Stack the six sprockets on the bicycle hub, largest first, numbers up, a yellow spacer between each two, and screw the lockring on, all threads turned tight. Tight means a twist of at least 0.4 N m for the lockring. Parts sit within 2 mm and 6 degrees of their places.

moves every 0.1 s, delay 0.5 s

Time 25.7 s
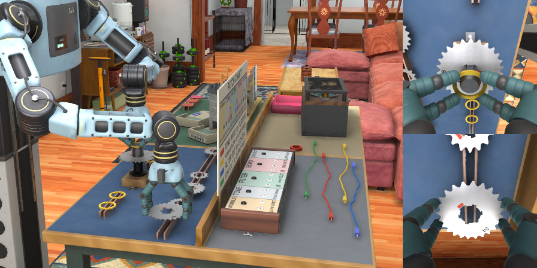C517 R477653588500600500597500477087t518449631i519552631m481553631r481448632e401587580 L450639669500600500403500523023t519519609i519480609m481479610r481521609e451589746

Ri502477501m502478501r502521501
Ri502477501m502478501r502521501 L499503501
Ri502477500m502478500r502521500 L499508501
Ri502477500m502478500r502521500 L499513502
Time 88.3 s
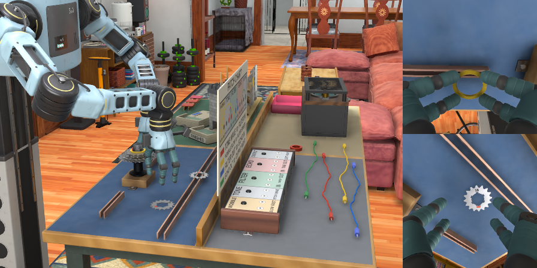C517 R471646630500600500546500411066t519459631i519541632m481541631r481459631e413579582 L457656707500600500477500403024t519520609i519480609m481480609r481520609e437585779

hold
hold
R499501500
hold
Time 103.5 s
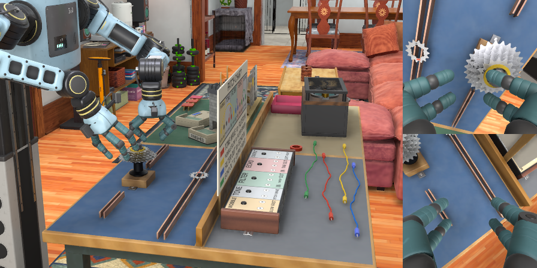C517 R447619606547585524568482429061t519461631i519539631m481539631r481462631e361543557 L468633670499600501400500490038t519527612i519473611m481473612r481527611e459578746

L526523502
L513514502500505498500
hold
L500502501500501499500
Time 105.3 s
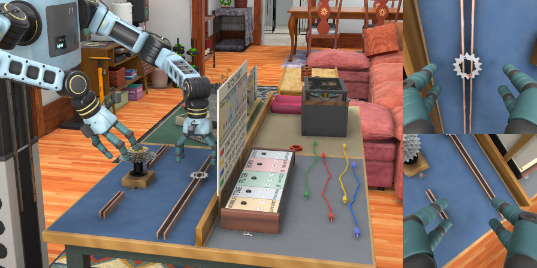C517 R447619606547585524568482429061t519461631i519539631m481539631r481462631e361543557 L496647671500600500403500523107t518561632i519439631m481439632r481561631e460576737

L503526500t500490499i500511499m500510499r500489499
L502527500t500491499i500510499m500510499r500490499
L501524501t500489500i500511500m500510500r500489500
L500519501499500499500t500488500i500512500m500511500r500488500
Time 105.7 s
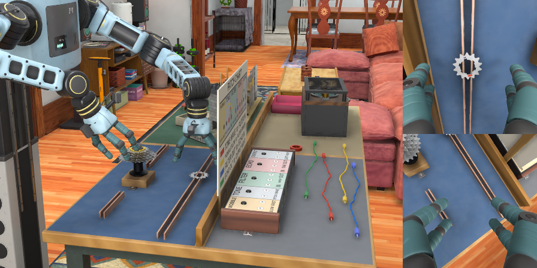C517 R447619606547585524568482429061t519461631i519539631m481539631r481462631e361543557 L496648671500600500403500523111t518563632i519436632m481436632r481564632e460576737

L500512501t500489500i500512500m500512500r500488500
Lt500496500i500504500m500510500r500496500
Lt500496500i500505500m500504500r500495500
L499501501t500499500i500502500r500499500
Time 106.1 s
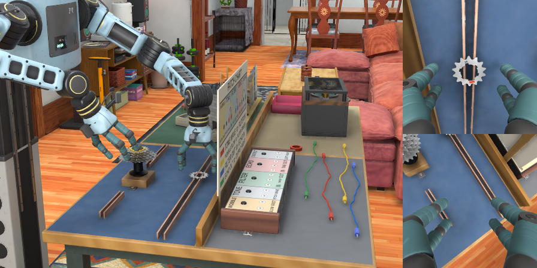C517 R447619606547585524568482429061t519461631i519539631m481539631r481462631e361543557 L497656671500600500403499523081t518548631i519451631m481450631r481549631e459579733

Lt500495499i500507499m500505499r500493499
Lt500499500i500502500m500502500r500497500
Lt500496500i500506500m500506500r500494500
Lt500495500i500505500m500505500r500495500
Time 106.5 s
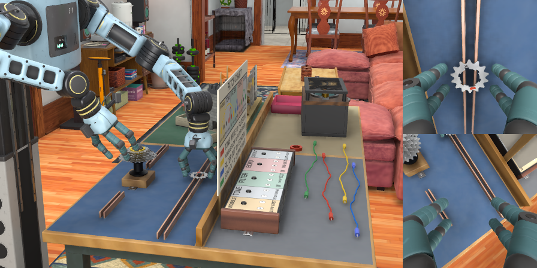C517 R447619606547585524568482429061t519461631i519539631m481539631r481462631e361543557 L497658671500600500403500523063t518539631i519460631m481461631r481540631e458580733

Li500505500m500505500r500495500
Lt500495500i500505500m500505500r500495500
Lt500495500i500505500m500505500r500495500
Lt500495500i500505500m500505500r500495500
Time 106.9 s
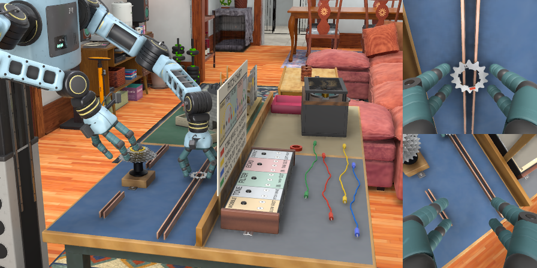C517 R447619606547585524568482429061t519461631i519539631m481539631r481462631e361543557 L497658671500600500403500523055t519536631i519465631m481464631r481535631e458580733

Lt500495500i500505500m500505500r500495500
Lt500498499i500503499m500503499r500497499
Lt500495499i500509498m500509498r500491498
Lt500494499i500510498m500510498r500490498
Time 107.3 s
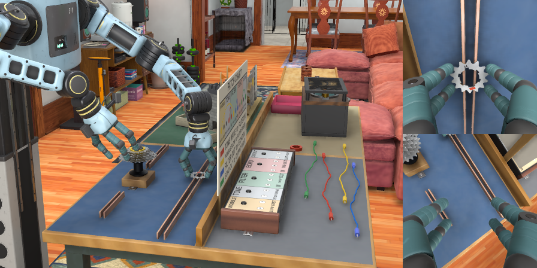C517 R447619606547585524568482429061t519461631i519539631m481539631r481462631e361543557 L497658671500600500403500523044t519530631i519470631m481469631r481530631e458580733

Lt500494499i500510498m500510498r500490498
Lt500494499i500510498m500510498r500490498
Lt500493498i500511497m500511497r500489497
Lt500492498i500512497m500512497r500487497
L500498501i500514496m500514496r500486496
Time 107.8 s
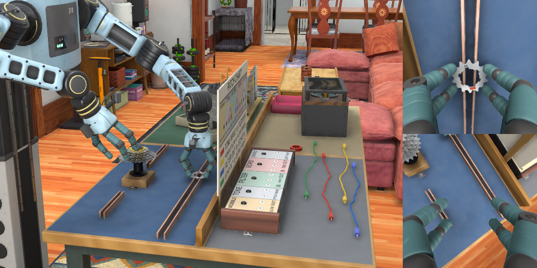C517 R447619606547585524568482429061t519461631i519539631m481539631r481462631e361543557 L497658671500600500403500523035t519525631i519475630m481474631r481525630e458580733

L500491501t500491498i500515496m500515496r500485496
L497480501500497500500t500490497i500517495m500517495r500483495e504496509
L491469501500492500500
L484463501500485500500t500488496i500519494m500519494r500481494
L479464500500480500500
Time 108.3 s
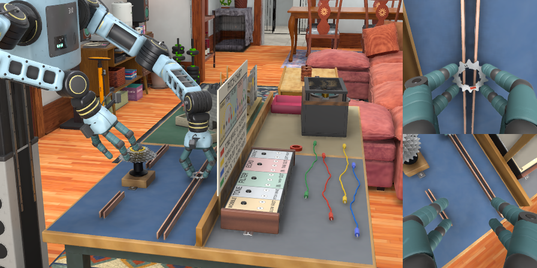C517 R447619606547585524568482429061t519461631i519539631m481539631r481462631e361543557 L497658671500600500403500523032t519524630i519476630m481475630r481525631e458579733

L476467500500476501500
L475469500500475501500
L474470500500474501500
L473471500500474500500
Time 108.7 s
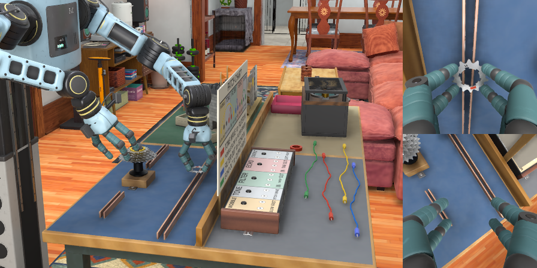C517 R447619606547585524568482429061t519461631i519539631m481539631r481462631e361543557 L495650671500600500401501516032t519524630i519476631m481476631r481525631e459578737

L472473500500474500500
L471475500500475501500
L470479500500475501500
L469483500500474501500
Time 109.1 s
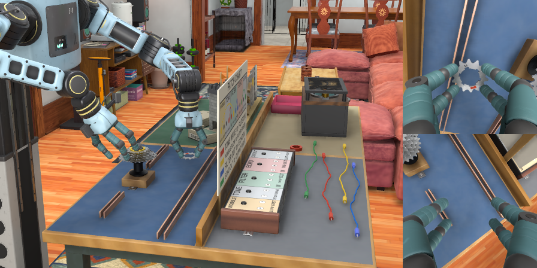C517 R447619606547585524568482429061t519461631i519539631m481539631r481462631e361543557 L489641671500600499400500493032t520524630i519476631m481476631r481524631e460577741

L466488500501474501500
L464491500501474500500e493511500
L462495500500474500500
L461498500500474500500
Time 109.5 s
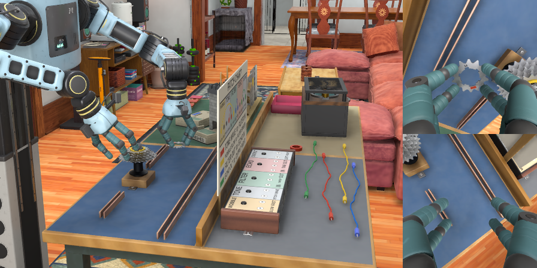C517 R447619606547585524568482429061t519461631i519539631m481539631r481462631e361543557 L479631670500600499407500463032t520524630i519476631m481476631r481524631e460577745

L461500500500475501500
L460501500500475501500e495508497
L463505499500476501500e497504497
L469511500500479500500
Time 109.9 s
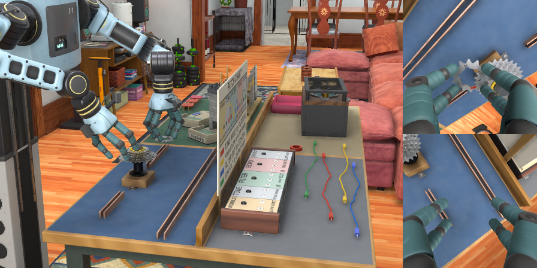C517 R447619606547585524568482429061t519461631i519539631m481539631r481462631e361543557 L470628670500600500419500441032t520524630i519476631m481476631r481524631e458579746

L478513500500484500500
L487511501
hold
hold
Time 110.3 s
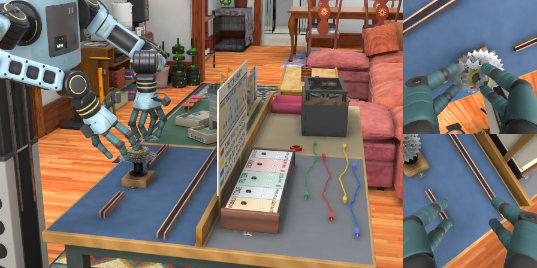C517 R447619606547585524568482429061t519461631i519539631m481539631r481462631e361544557 L456627670500600500441500419032t520524630i519476631m481476631r481524631e455584746

hold
hold
L500505501500502501500
L500508501500504501500
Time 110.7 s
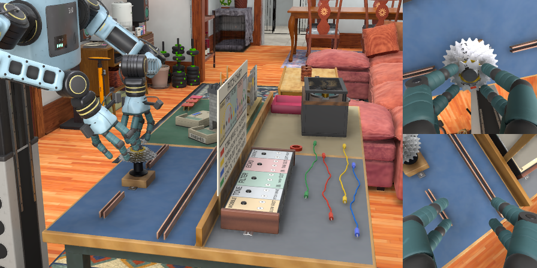C517 R447619606547585524568482429061t519461631i519539631m481539631r481462631e361543557 L450631669500600500453500412032t520524630i519476631m481476631r481524631e454586746

L499511502
L499511502500503500500
hold
L500506501
L500504501
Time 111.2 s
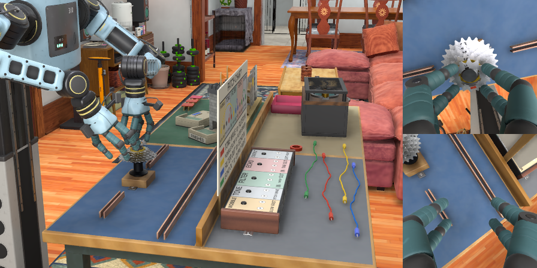C517 R447619606547585524568482429061t519461631i519539631m481539631r481462631e361543557 L450632669500600500452500412032t520524630i519476631m481476631r481524631e453586746

L499504501
hold
hold
hold
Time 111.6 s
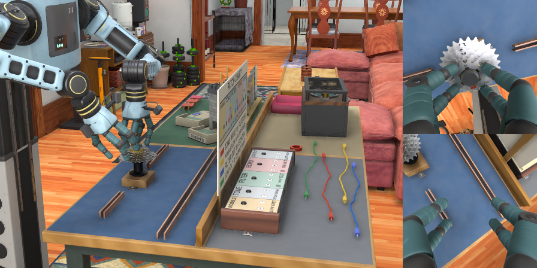C517 R447619606547585524568482429061t519461631i519539631m481539631r481462631e361543557 L450634669499600500449500414032t520524630i519476631m481476631r481524631e453586746

hold
hold
hold
Lt499490497i500517495m500517495r500483495
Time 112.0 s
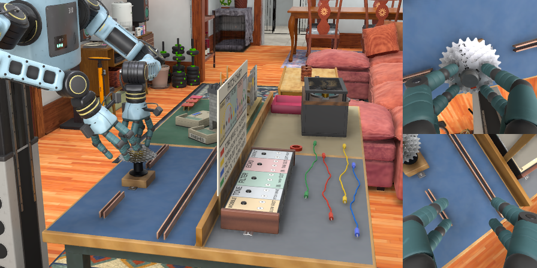C517 R447619606547585524568482429061t519461631i519539631m481539631r481462631e361543557 L450635669500600500449500414032t520524630i519476631m481476631r481524631e453586746

L500500501t499496499i500509498m500508498r500491498
L500499501t499506500i500497500m500496500r500504500
L500497502t499510501i500490501m500490501r500509501
L500487506499502499500t499511501i500489501m500489501r500511501
L501478514498504499500t500506500i500492500m500492500r500508500
L504478531497509497500t500502500m500497500r500503500
L507484550496512496500
L509491564496515496500
L510494571495516495500
L510495572496517495500
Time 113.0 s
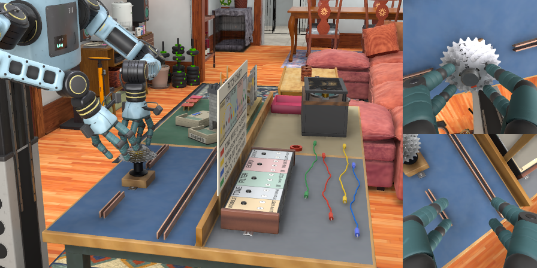C517 R447619606547585524568482429061t519461631i519539631m481539631r481462631e361543557 L450634670500600500449500414047t519532631i519469631m481469631r481531631e453586746

L510496572496517495500
L510496571496517494500
L510496571496517494500
L510495572497517494500
